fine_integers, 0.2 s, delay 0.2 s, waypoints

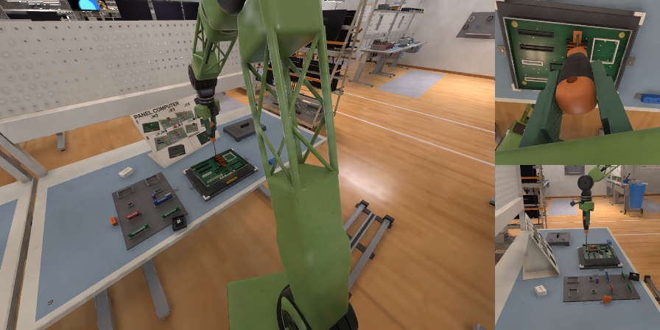R 740 237 211, 0 0 -100, 77 -63 0, 31. Base. Camera 22 181 618, 74 -12 -66, -16 -99 0
73979,23655,21067,28376,13421,52,3080,0,0,0

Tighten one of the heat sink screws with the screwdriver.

73979,23655,20667,29770,9995,56,2144,2,-6,0
